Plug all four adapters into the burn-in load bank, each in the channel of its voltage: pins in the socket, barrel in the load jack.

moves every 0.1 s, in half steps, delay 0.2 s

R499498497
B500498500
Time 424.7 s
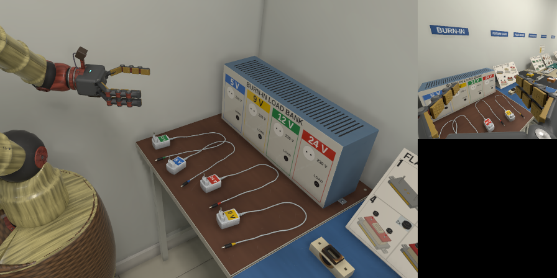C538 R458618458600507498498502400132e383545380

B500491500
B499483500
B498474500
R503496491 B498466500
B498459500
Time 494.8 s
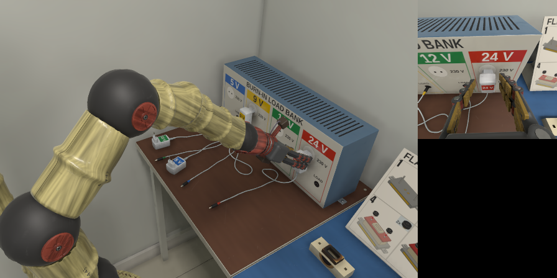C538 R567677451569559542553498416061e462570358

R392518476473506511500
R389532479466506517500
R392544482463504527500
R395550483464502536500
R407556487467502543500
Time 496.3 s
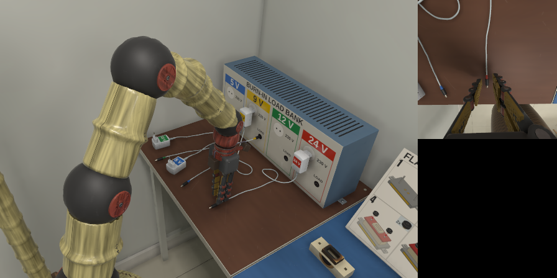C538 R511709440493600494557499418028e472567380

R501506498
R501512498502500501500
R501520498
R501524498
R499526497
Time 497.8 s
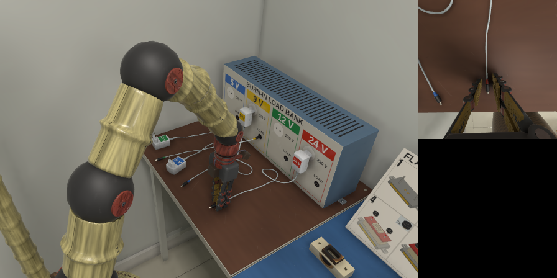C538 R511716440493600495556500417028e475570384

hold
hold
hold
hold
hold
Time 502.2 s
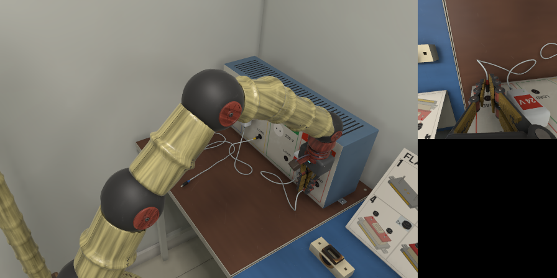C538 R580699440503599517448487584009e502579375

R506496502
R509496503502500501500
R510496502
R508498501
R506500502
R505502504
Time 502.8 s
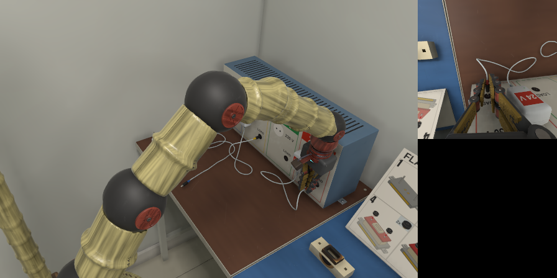C538 R582699441502598518448486584009e503580376

R505502504
R506500502
R506496502501500498500
R506494502504500495500
R506492502505500491500
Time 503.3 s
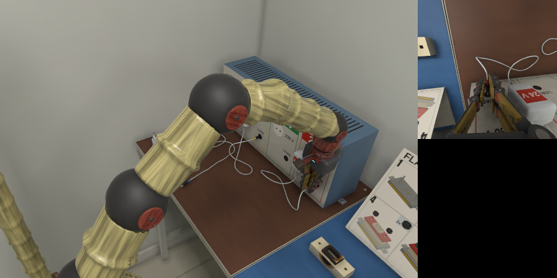C538 R583700442502598518448486584009e505582377

R506490500505500491500
R504490499
hold
hold
R508492503
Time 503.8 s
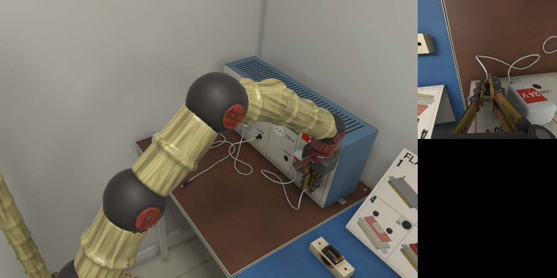C538 R584700443506598520447486584010e503581376

R509492505
R512490507
R514490509
R514492507
R505494504
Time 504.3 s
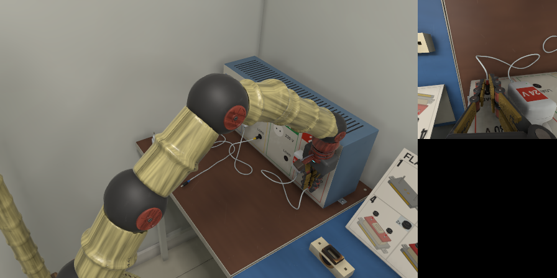C538 R585700443505598520447486584010e505582377

R502496501
R497496497
R495496496
hold
hold
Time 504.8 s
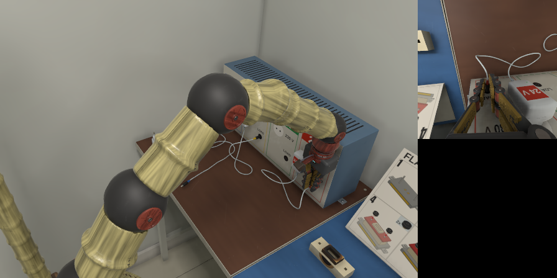C538 R585700443507598521447486584010e504581376

R498496499
R500496500500500500514
hold
hold
hold
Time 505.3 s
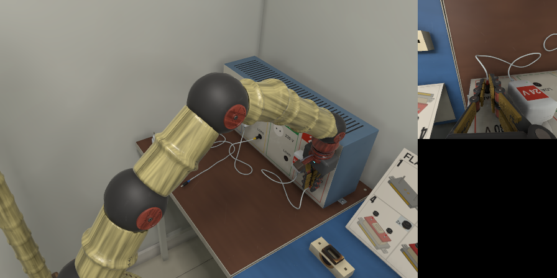C538 R585700443507598520447486584009e504581377

hold
R499498497
R497496497
R494490494
R489480490
R475468480
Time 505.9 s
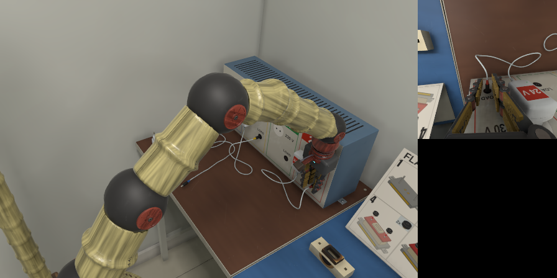C538 R585700443507598520447486584024e503580376

R457462472498496499540
R435464468491486497500
R416472474481474493500
R402482488472458490500
R391490501463444485500
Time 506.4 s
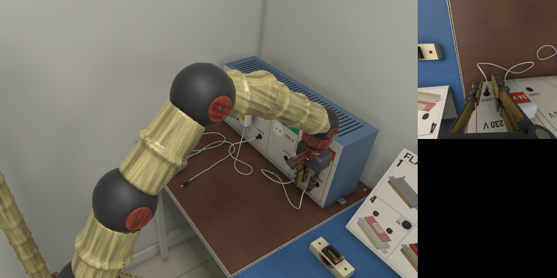C538 R576693438507598519443489581024e495573372

R388496510460436481500e437480533
R386496516458432481500e436484534
R386496520460432481500e436490534
R387500523463432480500e437496533
R391498526464432481500e435498532
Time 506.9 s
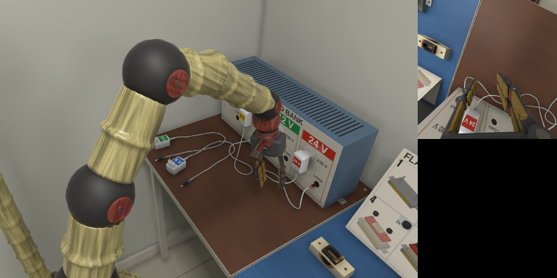C538 R545690439522597491409524535060e473564376

R392500529465432479500e439500529
R391502531466432477500e439504529
R392504533468430476500e437506528
R393502536471428475500e435506526
R393504536472428473500e435510526
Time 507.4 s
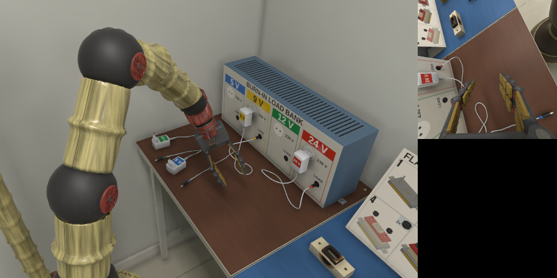C538 R518691447548586483414542470064e458563381

R395508538470426470500e435514527
R396510541472424466500e434518529
R397512544474424465500e434522529
R400514542475424463500e437526528
R407520541476422461500e440530529
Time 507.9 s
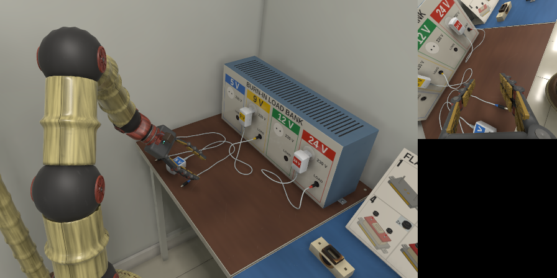C538 R486693459577563510477541412064e436567388

R415524540476422460500e446534532
R430530534476424460500e461536533
R447532528479430463500e475536534
R468526518484448473500e489528530
R485518507489466483500
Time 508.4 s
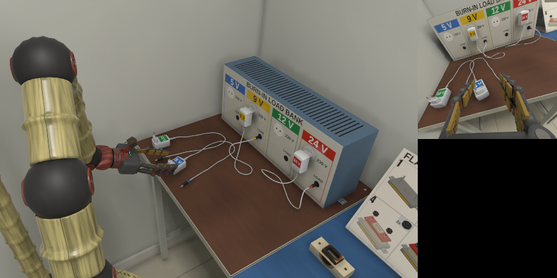C538 R463701470574541553554513416064e423575395

R497508501495482492500
hold
hold
hold
hold
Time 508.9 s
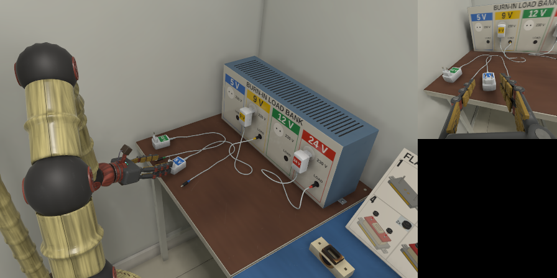C538 R459704472565538566572500430064e423577398

hold
R503496497
hold
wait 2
R506502502
R514510507501498498500
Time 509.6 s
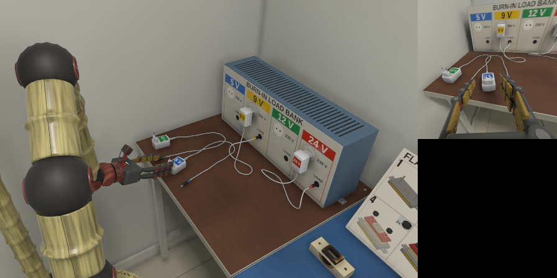C538 R460704472565538566572500430064e423577398

R524520517
R528526523502496501500
R528528523
R527526520500498500500
R519518513
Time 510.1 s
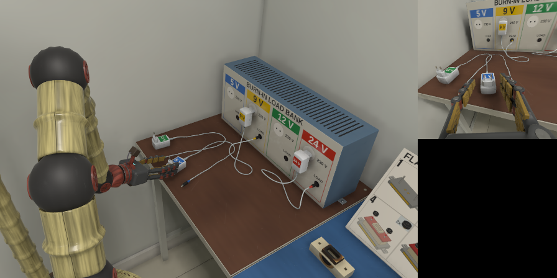C538 R465710477563537568573500432064e426581403

R510508508501498498466
hold
hold
hold
hold
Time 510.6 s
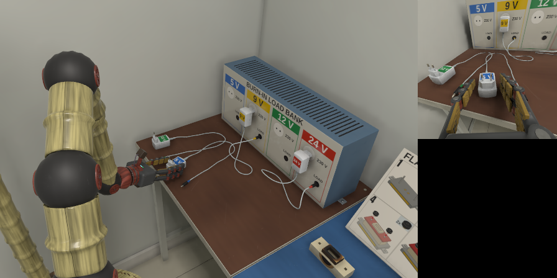C538 R469714480563537568574500432064e429586408

R501498498
hold
hold
hold
hold
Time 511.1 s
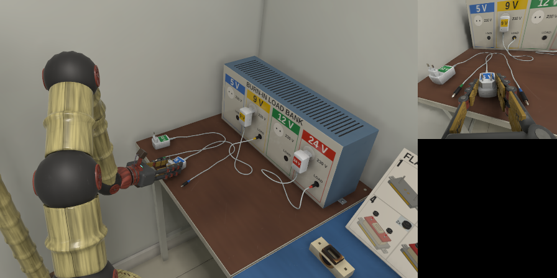C538 R469714480563537568574500432042e429586408

R499494497
R499484497
R499472497501502503500
R501460496508508507500
R501452496518516515500
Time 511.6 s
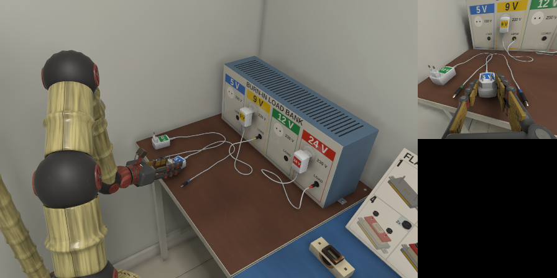C538 R469712480563537568574500432042e429585408

R501456496536528530500
R503466499553542542500
R504476499565550549500
R504482499573554552500
R507486498577554551500
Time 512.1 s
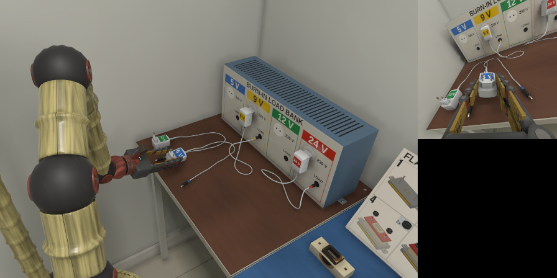C538 R469702480572533561543547423042e427581402

R507490498580552548500
R509494499584550545500
R509498499585550541500
R509500499588548538500e488536534
R509502499590546535500e487536536
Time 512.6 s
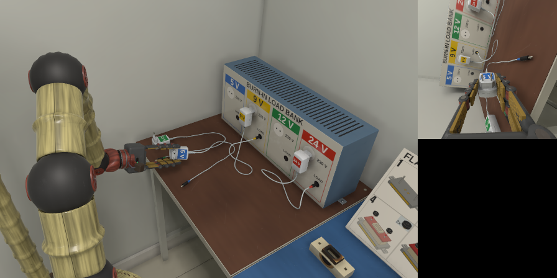C538 R471701481584528547486594468042e424585404

R508506501592544529500
R507510498594544528500
R505512498596542524500
R505514498597540520500
R505516498595536515500
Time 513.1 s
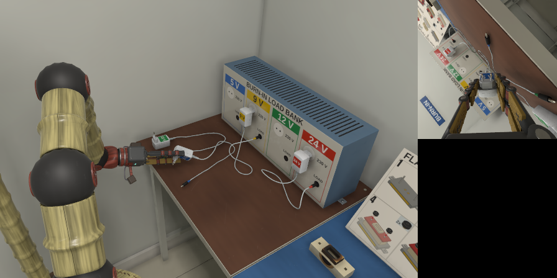C538 R473704481593522529465573559042e422594412

R503516497588532510500
R501512496568524507500
R501508496545516504500
R501502498523508502500
R501498498508502501500
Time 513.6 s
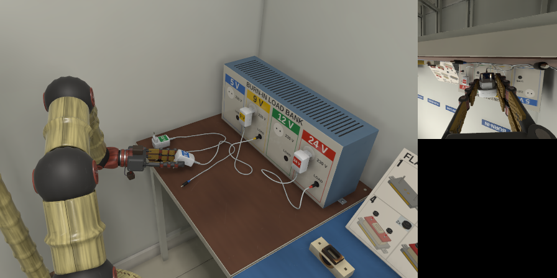C538 R474709481598515514485504599042e420607419

hold
hold
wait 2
R499496497
R497496497
hold
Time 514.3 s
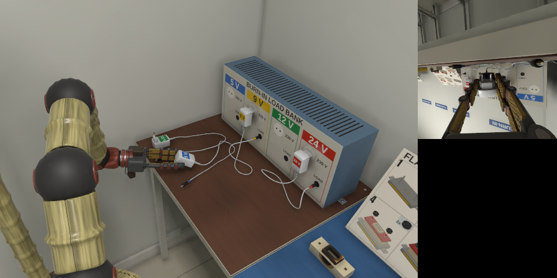C538 R475709481598515514486500599042e420608419

hold
hold
R501500498
R501506498
R501516498499500502500
R503520499501500503500
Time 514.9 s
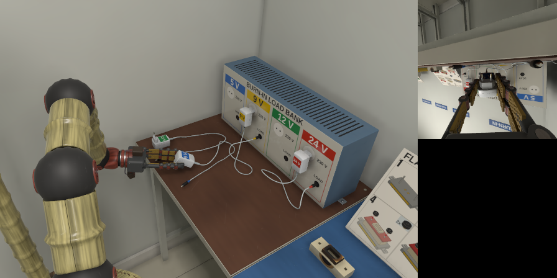C538 R474709481598515514486500599042e420608419

R503516499501500503500
R501510498499500502519
R499504496
hold
hold
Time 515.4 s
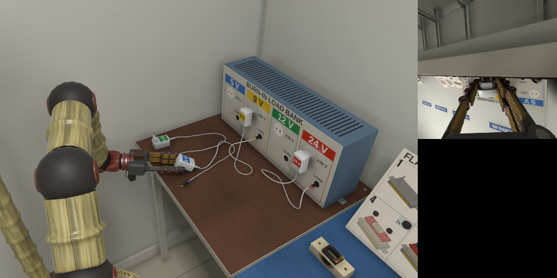C538 R475714482598516513486500599042e420611421

R501496498
hold
hold
hold
R499496497501500503500
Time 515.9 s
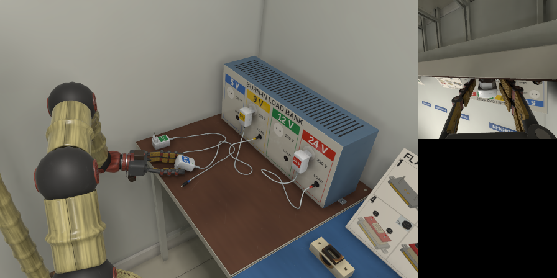C538 R475715482598517513486500599061e420611421

R499492497499500508500
R499488497498500518500
R499482496496500535500
R499478496493500549500
R499476496492500559500
R499480497492502563500
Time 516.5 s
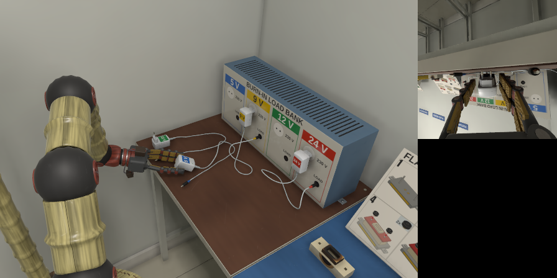C538 R474713482594531513486500599061e422603416

R499482497491502565500
R499486497491500565500
R501490498491500565500
R503494499491500565500
R502498501493500561500
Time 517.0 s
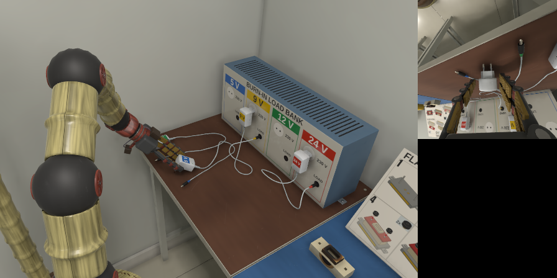C538 R474709481559581508486501599061e439578399

R502498501495500556500
R503500499495500543500
R503498499496500528500
R499500497498500516500
hold
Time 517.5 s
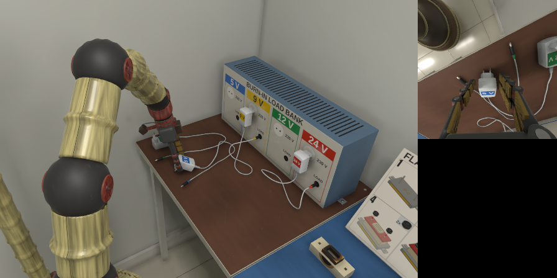C538 R475709482515599502486500599061e452575398

R499498496
hold
hold
hold
R501498496
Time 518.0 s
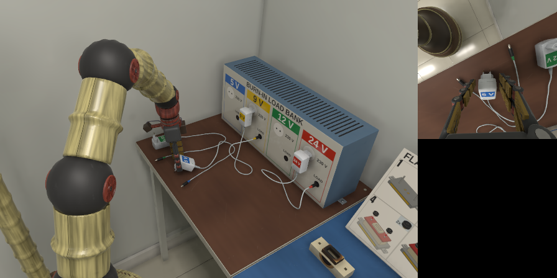C538 R475709482510599502486500599061e453575398

hold
R499498496
R499496496
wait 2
R501492498498502499500
R500488500499504497469
hold
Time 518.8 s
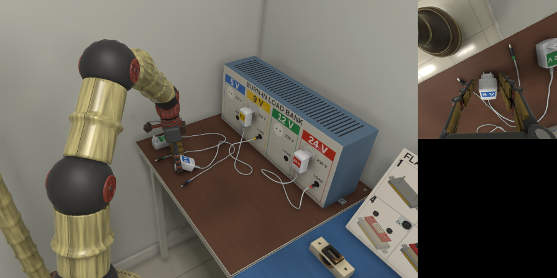C538 R475709481510599501486500599061e453575398

hold
hold
hold
hold
hold
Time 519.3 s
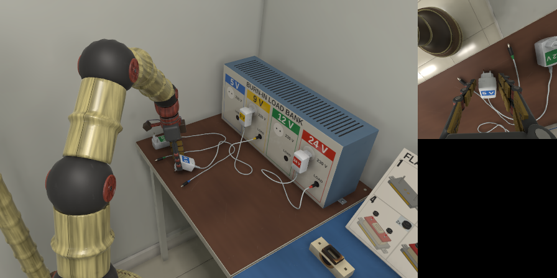C538 R475708482511599501488501599051e452575398

hold
hold
hold
R499494497
R499484497
